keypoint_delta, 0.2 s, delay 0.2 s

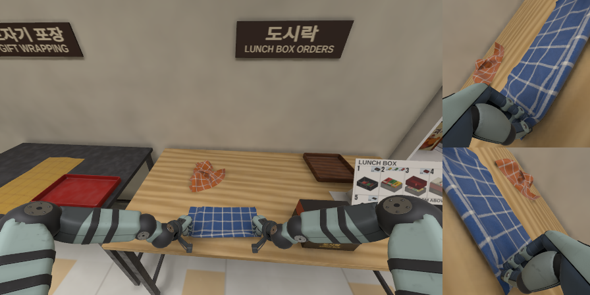R 146 675 364, -5 100 8, -25 -9 96, 0, tips 12 30 104, 17 40 105, 3 39 105, -11 38 103. L -139 675 363, 5 100 7, -26 8 -96, 0, tips 13 -30 105, 18 -42 105, 3 -41 105, -10 -38 103. Base. Camera 695, 0 56 83, 100 0 0

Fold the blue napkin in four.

R500501497505501482495497519t501488500i500518502m500523502r499525502 L500500497496501481506498518t500512500i500484501m500481501r499479501 B500500500
